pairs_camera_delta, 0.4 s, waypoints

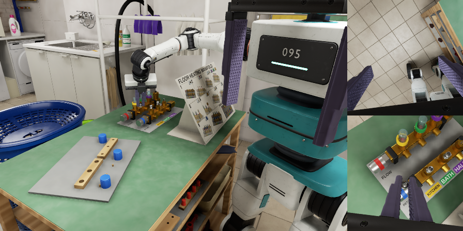R -154 -58 1125, -12 60 79, 98 -8 20, 13. L 124 -5 312, -1 91 41, -55 -34 76, 128. Base. Camera 1328, 1 -91 -41

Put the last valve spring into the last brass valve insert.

R: position x=+80 y=-50 z=+112 rotation rx=+0.1 ry=+22.1 rz=+9.4 grip=-5 | L: position x=+0 y=+0 z=+0 rotation rx=-0.1 ry=+0.0 rz=+0.0 | base forward=+0 left=+0 turn_left=+0.0
